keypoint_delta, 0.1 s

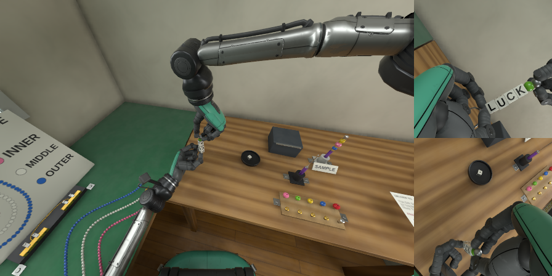R -17 303 304, -40 92 -3, 91 40 9, 7, tips 14 33 125, 24 54 126, 6 55 124, -10 43 56, -22 42 51. L -12 390 305, 95 -19 25, 26 -1 -97, 0, tips 19 -37 106, 20 -55 109, 7 -45 63, -10 -43 56, -22 -42 51. Base. Head 0 38. Camera 1281, 0 72 69, 100 0 0

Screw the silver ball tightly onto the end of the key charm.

R500501500491495500509503501t501495500i500507500m500508501r500499501l501499501 L500499500500501500500501500t501491495i501510494m500500501r500500500l500500500
